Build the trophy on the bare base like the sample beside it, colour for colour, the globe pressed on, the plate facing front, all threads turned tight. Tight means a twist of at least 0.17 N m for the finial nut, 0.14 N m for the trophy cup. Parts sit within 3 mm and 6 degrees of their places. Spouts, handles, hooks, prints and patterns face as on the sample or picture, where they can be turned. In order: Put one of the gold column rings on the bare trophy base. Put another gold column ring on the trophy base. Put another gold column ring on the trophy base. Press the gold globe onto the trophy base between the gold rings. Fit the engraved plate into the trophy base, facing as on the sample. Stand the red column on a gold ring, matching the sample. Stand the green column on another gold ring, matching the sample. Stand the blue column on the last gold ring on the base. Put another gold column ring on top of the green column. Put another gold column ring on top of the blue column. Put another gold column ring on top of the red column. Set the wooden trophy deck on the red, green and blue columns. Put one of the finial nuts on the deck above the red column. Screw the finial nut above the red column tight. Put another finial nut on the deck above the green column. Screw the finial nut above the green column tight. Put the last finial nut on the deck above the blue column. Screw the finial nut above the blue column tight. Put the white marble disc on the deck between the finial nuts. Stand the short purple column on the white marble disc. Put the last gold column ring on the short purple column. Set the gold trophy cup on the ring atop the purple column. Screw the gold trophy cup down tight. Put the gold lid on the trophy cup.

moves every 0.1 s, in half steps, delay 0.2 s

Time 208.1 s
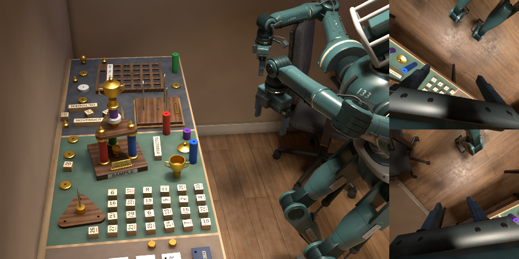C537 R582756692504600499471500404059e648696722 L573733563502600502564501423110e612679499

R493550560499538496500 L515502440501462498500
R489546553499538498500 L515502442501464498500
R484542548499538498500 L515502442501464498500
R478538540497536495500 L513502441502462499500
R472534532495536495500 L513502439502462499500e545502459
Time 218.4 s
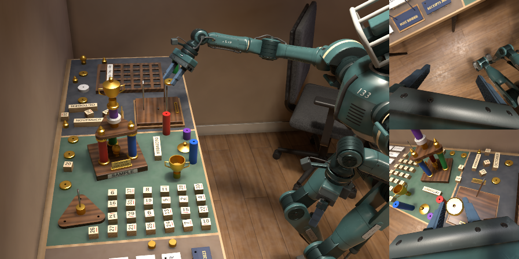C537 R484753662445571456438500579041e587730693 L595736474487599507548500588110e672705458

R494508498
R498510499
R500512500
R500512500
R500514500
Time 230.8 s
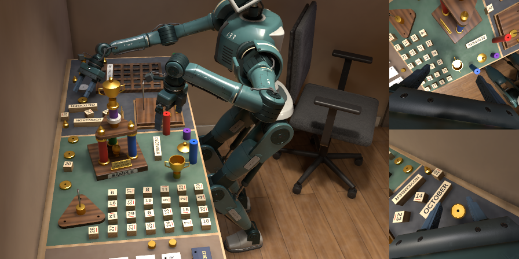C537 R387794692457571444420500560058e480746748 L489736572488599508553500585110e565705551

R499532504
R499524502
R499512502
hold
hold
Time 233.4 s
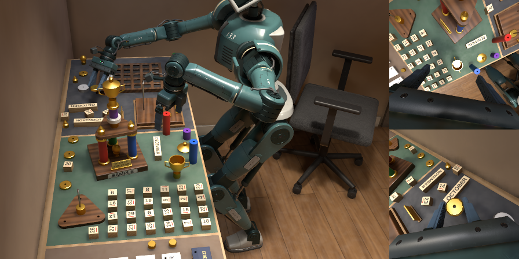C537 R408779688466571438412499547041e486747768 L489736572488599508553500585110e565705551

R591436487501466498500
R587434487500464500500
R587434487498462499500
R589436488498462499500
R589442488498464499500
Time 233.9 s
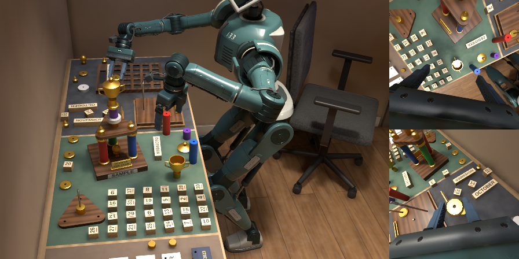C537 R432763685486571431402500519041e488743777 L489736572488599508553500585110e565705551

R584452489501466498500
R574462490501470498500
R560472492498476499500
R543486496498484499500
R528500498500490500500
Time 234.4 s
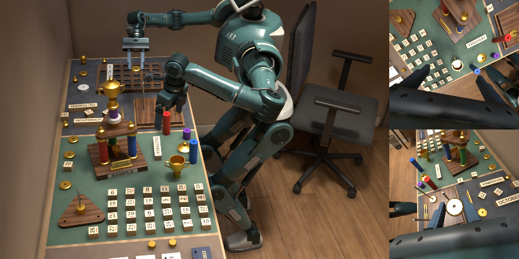C537 R453751682506571430400500491041e488740779 L489736572488599508553500585110e565705551

R513506498500494500500
R505504497
R502502499
hold
hold
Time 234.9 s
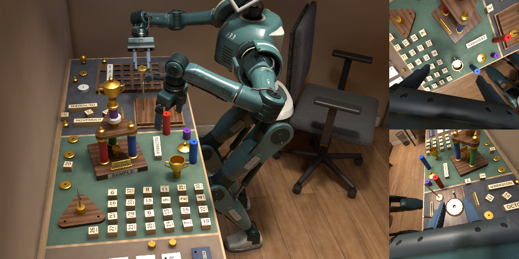C537 R457752682510571430401500486041e489741779 L489736572488599508553500585110e565705551

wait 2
R501502488
R503504476
R503506468
R504506466
R504506464
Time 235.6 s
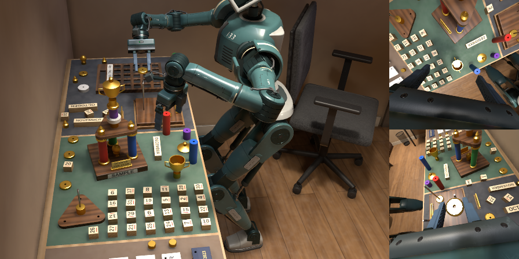C537 R458753678510571430401500486041e487741776 L489736572488599508553500585110e565705551

R504506466
R503506474
R503506482
R500508492
R499510498
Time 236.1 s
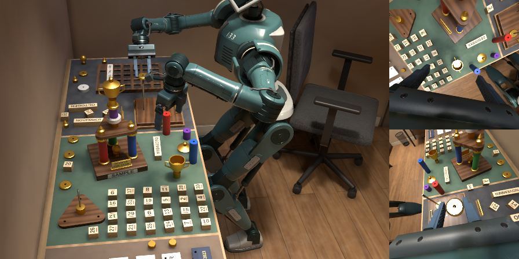C537 R459755670510571430401500486041e485742771 L489736572488599508553500585110e565705551

R500512500
R500512500
R500514500
R500518500
R500520500
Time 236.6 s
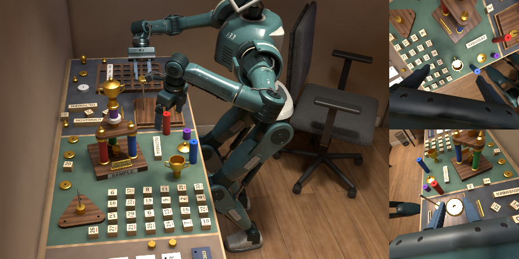C537 R458757670510571430401500486041e485744771 L489736572487599508553500585110e565705551

R500518500
R500512500
hold
hold
hold
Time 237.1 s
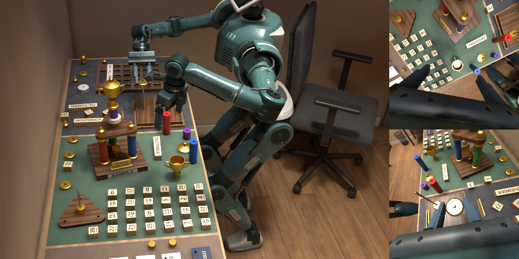C537 R458761670510571430401500486041e486746771 L489736572487599508553500585110e565705551

R500508500
R500526500
R500546500
R500558500
R500566500
R500568500
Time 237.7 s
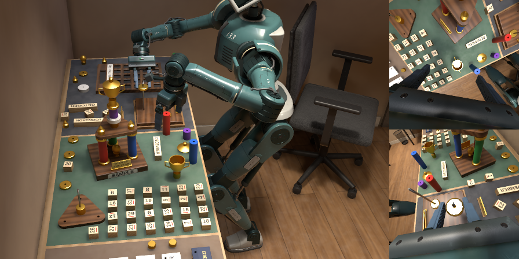C537 R458770670510571430401500486041e488749771 L489736572487599508553500585110e565705551

R500568500
R502568501
R500562500
R500550500
R500538500
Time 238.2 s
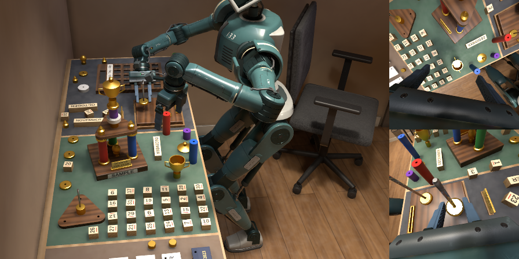C537 R458788670510571430401500486041e492756771 L489736572487599508553500585110e565705551

R502524501
R500514500
hold
hold
R500502500500500500514
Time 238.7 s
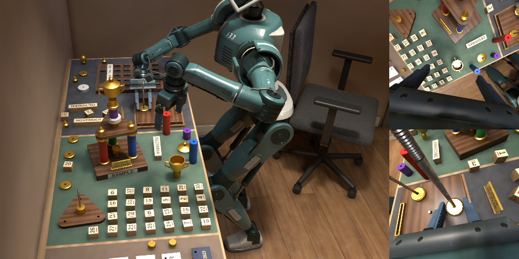C537 R458793670510571430401500486041e494758771 L489736572487599508553500585110e565705551

hold
hold
hold
R499498502
R499484512
R495466526
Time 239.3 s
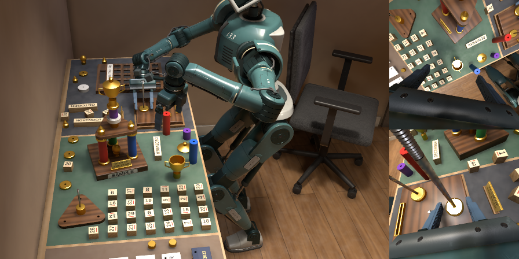C537 R458794670509570430401500486055e494758771 L489736572487599508553500585110e565705551

R486454542500504500500
R473456552501510498504
R450472559501520498500
R432492564500530500500
R420502571500538500500
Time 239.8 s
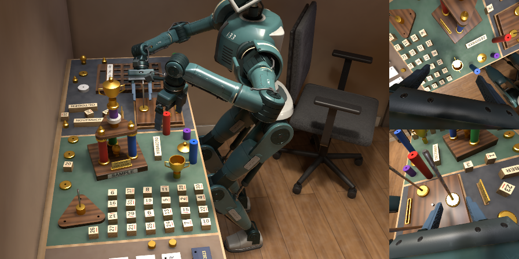C537 R454784679506571429400500492059e495753779 L489736572487599508553500585110e565705551

R415504573500540500500
R415504573500538500500
R415506573502538501500
R417504572502540501500
R417502574500540500500
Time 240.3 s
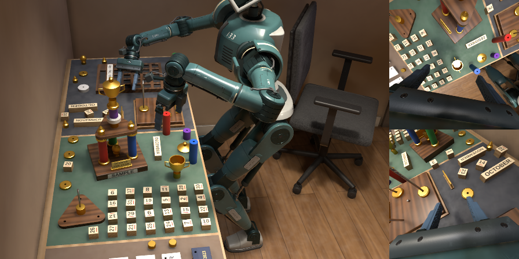C537 R432785698483571431403501525059e498750786 L489736572487599508553500585110e565705551

R414504575500540500500
R414504575501538502500
R416502576501538502500
R418502574500540500500
R418504574500540500500
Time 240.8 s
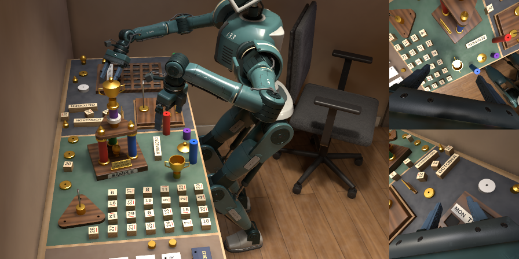C537 R407786720457571444421500561059e497748786 L489736572487599508553500585110e565705551

R416504576502540501500
R420502575502538501500
R426502568502536501500
R434504562502532501500
R446504551502526501500
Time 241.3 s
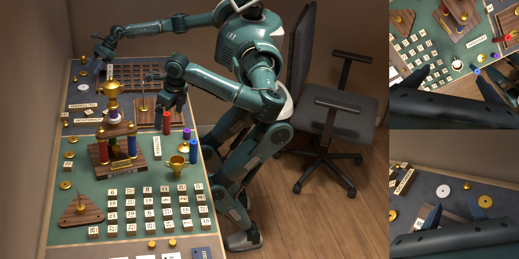C537 R386786740441571462447500585059e491746780 L489736572487599508553500585110e565705551

R460510538499518502500
R475516522499512502500
R488514511
R495508505502504501500
hold
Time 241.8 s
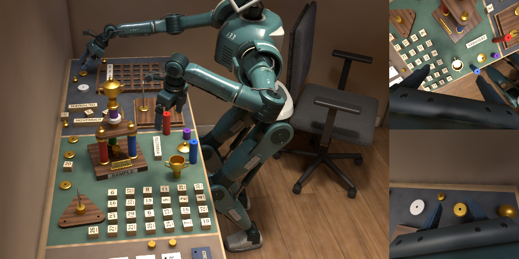C537 R377789749435571472460500592059e487744773 L489736572487599508553500585110e565705551

R500502500
hold
hold
R501514502
R501530504
R503540505
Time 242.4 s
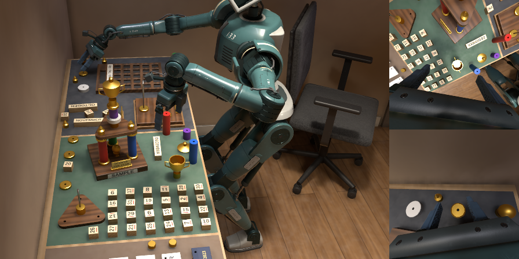C537 R377791750435571473461500592059e487744773 L489736572487599508553500585110e565705551

R503538505
R501530504
R500520500
R500512500
hold
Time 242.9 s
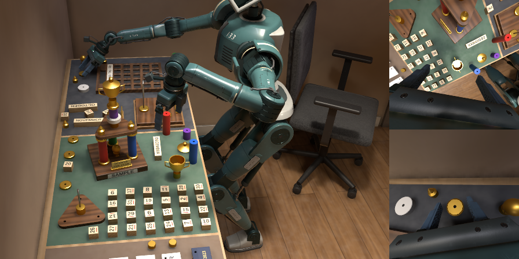C537 R377799750435571473461500592059e487747770 L489736572488599508553500585110e565705551

hold
R500500500500500500460
R500500500500500500460
R500500500500500500460
R500500500500500500460
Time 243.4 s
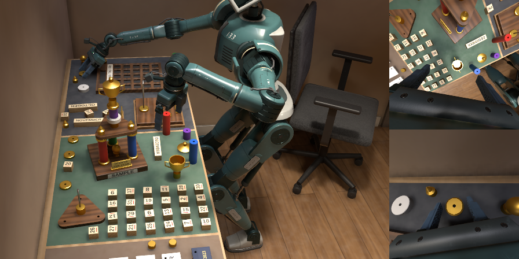C537 R377800751435571473461500592052e487747769 L489736572487599508553500585110e565705551

R500500500500500500490
R500500500500500500490
R500500500500500500490
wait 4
R500480500
R502458499500498500500
R512444493500494500500
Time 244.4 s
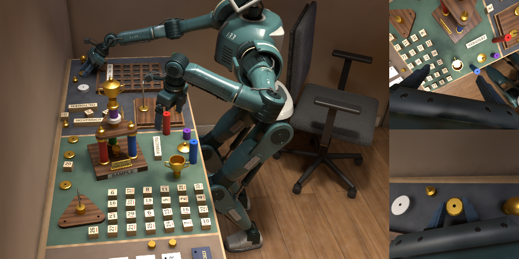C537 R377800751435571473461500592040e487747770 L489736572488599508553500585110e565705551

R530442484500488500500
R555448468498478499500
R579460456499470498500
R591464449499466498500
R592464447498464499500
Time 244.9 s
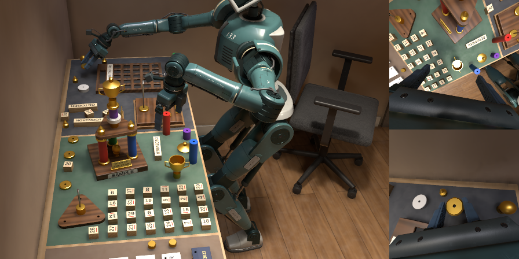C537 R388785744440571463448500585040e493745784 L489736572488599508553500585110e565705551

R594464446498464499500
R594464448500464500500
R594462448500464500500
R596462448498462499500
R596462448498462499500
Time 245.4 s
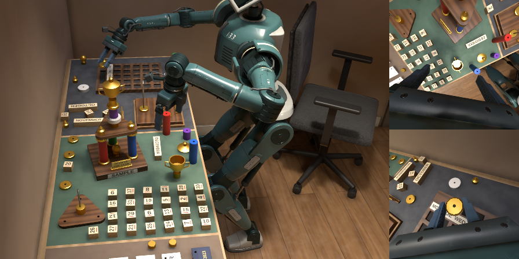C537 R410776732452571448426499567040e503742796 L489736572488599508553500585110e565705551

R596462448498464499500
R594462448499464498500
R593462450499464498500
R593462450498464499500
R595462452500464500500
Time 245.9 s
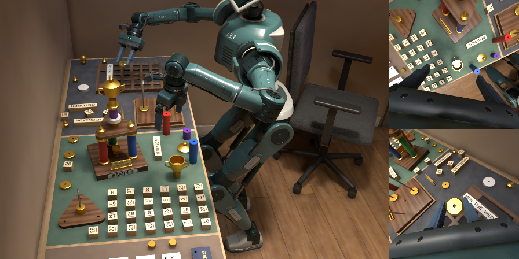C537 R436766719472571435408500540040e508739801 L489736572488599508553500585110e565705551

R595462452500464500500
R593462452498464499500
R590462453498466499500
R583466457498468499500
R571472464498472499500
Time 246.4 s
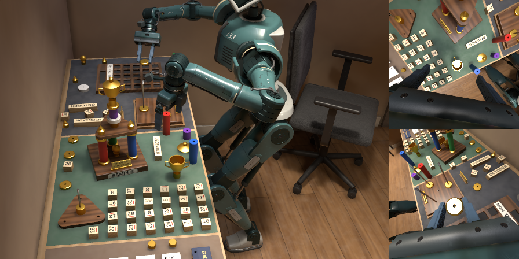C537 R461756706494571430400500508040e508738802 L489736572488599508553500585110e565705551

R558478473500478500500
R541490480500484500500
R527502487500490500500
R513506491
R505506497
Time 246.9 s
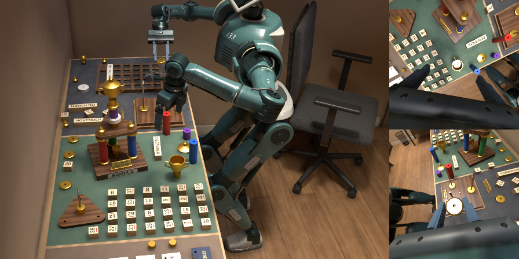C537 R477751698509571430401500488040e505738799 L489736572487599508553500585110e565705551

hold
R500502500
hold
hold
hold
R501502490
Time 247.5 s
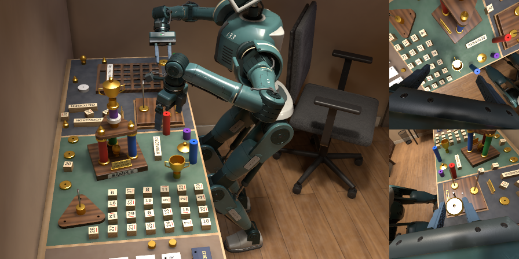C537 R478752698509571430401500487040e505739799 L489736572487599508553500585110e565705551

R502504478
R504506470
R505506466
R504504466
R503504468
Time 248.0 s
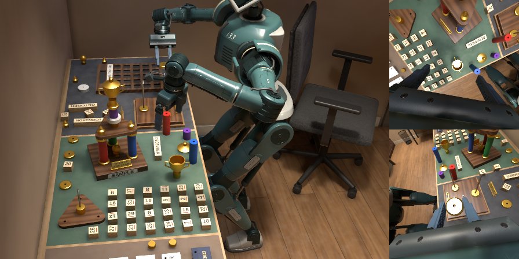C537 R479753692509571430401500487040e501741795 L489736572488599508553500585110e565705551

R502504478
R502506484
R502508492
R501512498
R500512500
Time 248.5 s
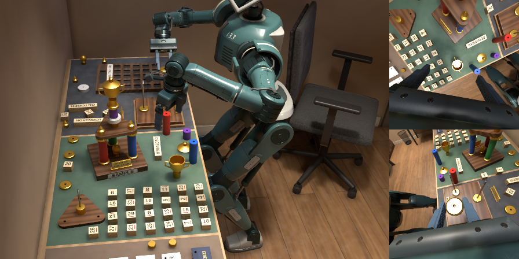C537 R480755686509571430401500487040e498743791 L489736572488599508553500585110e565705551

R500512500
R500514500
R499520502
R500520500
R500518500
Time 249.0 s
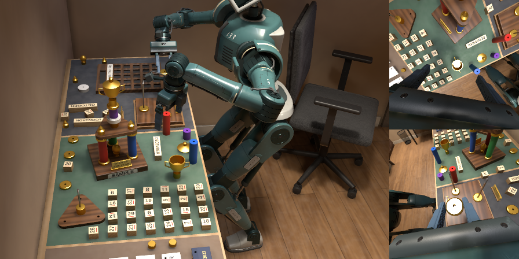C537 R480759686509571430401500487040e499744791 L489736572487599508553500585110e565705551

R500512500
hold
hold
R498504499
hold
R498502499
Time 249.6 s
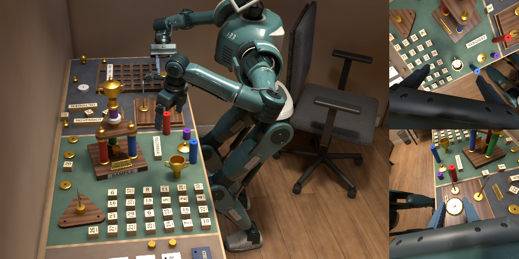C537 R480760686509570430401500487040e500745791 L489736572487599508553500585110e565705551

R501502498
hold
R504502501
hold
R501502502
R499500502
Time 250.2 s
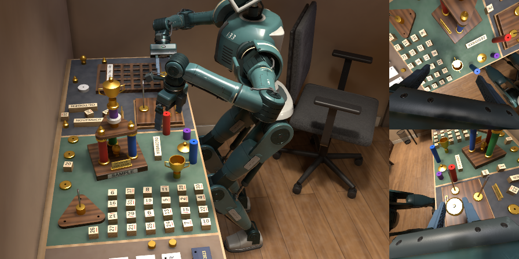C537 R480760686509571430401500487040e500745791 L489736572488599508553500585110e565705551

R498500501
R498502499
R501504498
hold
hold
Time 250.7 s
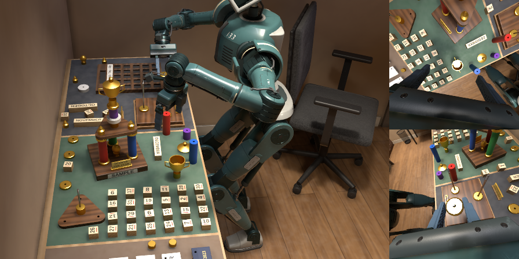C537 R480761686509571430401500487040e500745791 L489736572487599508553500585110e565705551

hold
R500508500
R500526500
R500544500
R500558500
R500566500
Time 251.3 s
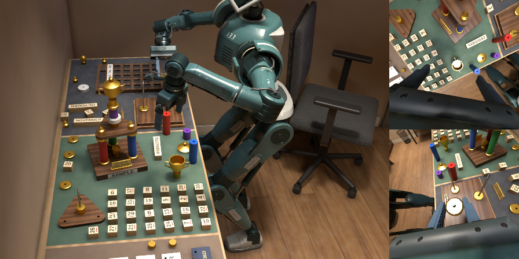C537 R480765686509571430401500487040e501747792 L489736572487599508553500585110e565705551

R500568500
R500568500
R500568500
R500562500
R502552501500498500500
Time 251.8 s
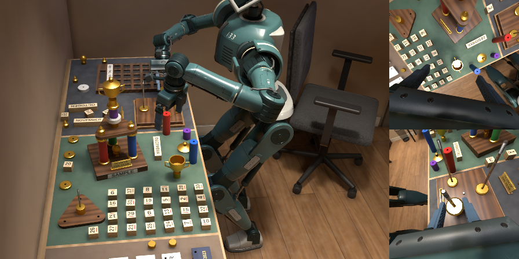C537 R480784686509571430401500487040e506753792 L489736572487599508553500585110e565705551

R500538500
R500524500500500500500
R500514500
hold
hold
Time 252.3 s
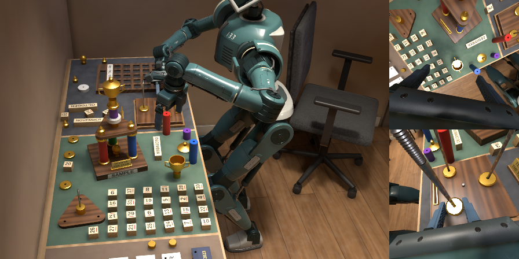C537 R480793686510571430401500486040e508756791 L489736572487599508553500585110e565705551

R500502500501500498515
hold
hold
hold
R498492506
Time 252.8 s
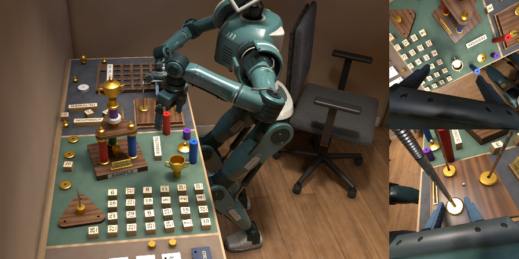C537 R480794686510570430401500486054e508756791 L489736572487599508553500585110e565705551

R497476518
R491460533500502500500
R482454543500506500500
R465460550500514500493
R448478552500524500500
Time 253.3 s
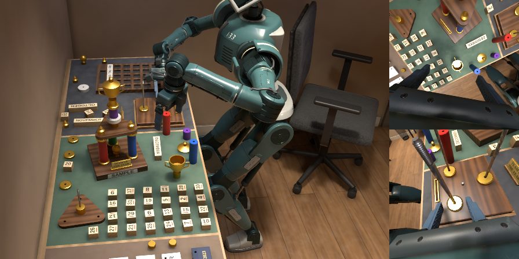C537 R478788691509571430401500487055e510752796 L489736572488599508553500585110e565705551

R430494555500534500500
R424500555500538500500
R421500559500538500500
R421498559500538500500
R421498559502538501500
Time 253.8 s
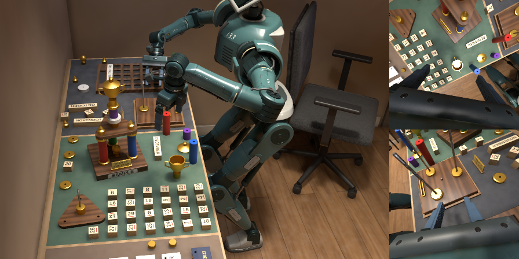C537 R462783705490571430401500514048e515745803 L489736572487599508553500585110e565705551

R421500559502538501500
R420500560500538500500
R420498560500538500500
R420498560502540501500
R423498559502538501500
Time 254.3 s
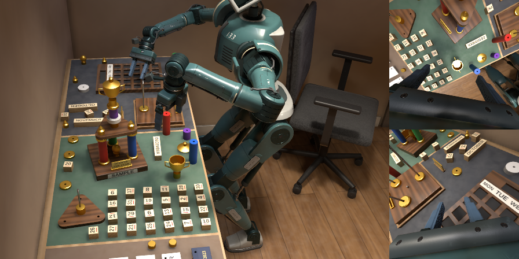C537 R441783721467571437412501547048e515743805 L489736572487599508553500585110e565705551

R423498559500538500500
R422498561500538500500
R422498561502538501500
R424500563501538502500
R424498563501538502500
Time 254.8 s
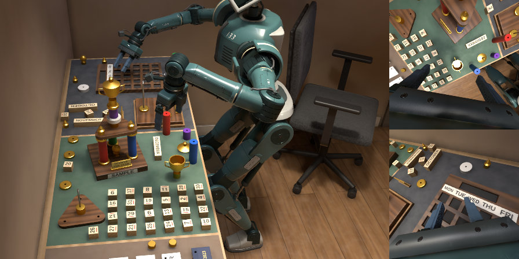C537 R420782738448571453434501575048e512744802 L489736572487599508553500585110e565705551

R426498562500540500500
R424498562500540500500
R424500563502538501500
R426498562502538501500
R426498564502538501500
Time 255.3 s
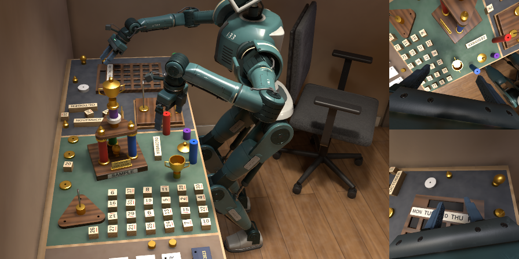C537 R400782754434571474464501593048e504745795 L489736572487599508553500585110e565705551

R428498563502538501500
R431498559502536501500
R440496551502532501500
R448498543501528502500
R461504535501522502500
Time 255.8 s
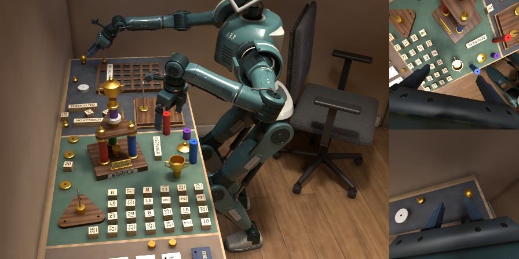C537 R381782771430571498497500600048e492744782 L489736572487599508553500585110e565705551

R474512524502514501500
R484514514500508500500
R492510506
R498506501
hold
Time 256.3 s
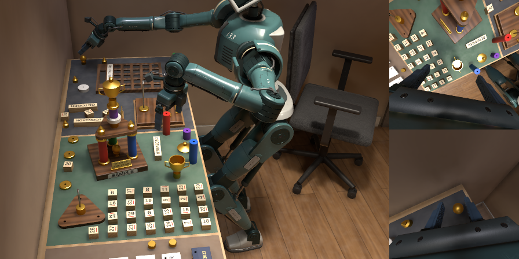C537 R373784778430571509512500599048e486741774 L489736572487599508553500585110e565705551

hold
hold
R501516504
R500534506
R501546504
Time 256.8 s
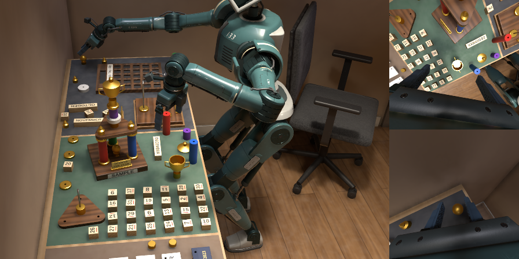C537 R373785778430571509512500599048e486742774 L489736572487599508553500585110e565705551

R500546500
R500536500
R500526500
R500512500
hold
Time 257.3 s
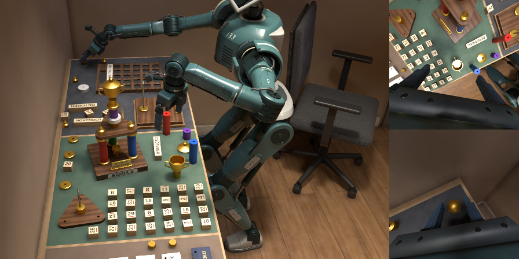C537 R373796779430571509512500599048e485744769 L489736572488599508553500585110e565705551

hold
R500500500502500501460
R500500500500500500460
R502500501500500500460
R500498500500500500466
hold
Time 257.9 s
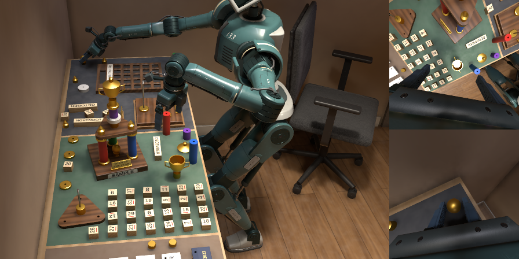C537 R373796779430571509512500599031e485744769 L489736572487599508553500585110e565705551

hold
R500500500
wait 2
R500480500
R502458499
R512446487500494500500
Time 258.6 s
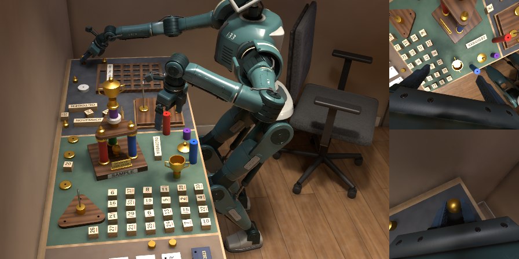C537 R373793779430571509512500599030e485744770 L489736572488599508553500585110e565705551

R527450470500488500500
R548464449498478499500
R566478429498468499500
R576484416498462499500
R579484414498462499500
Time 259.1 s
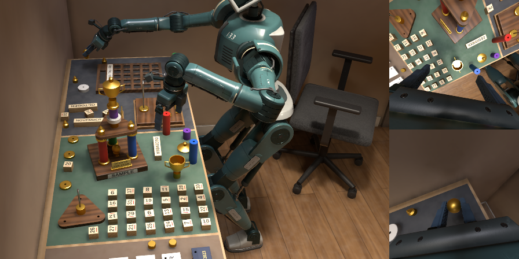C537 R382783769429571498497500600030e494745785 L489736572488599508553500585110e565705551

R580486415499462498500
R580486415501462498500
R582488411500460500500
R583488412498460499500
R583490413498460499500e521488523
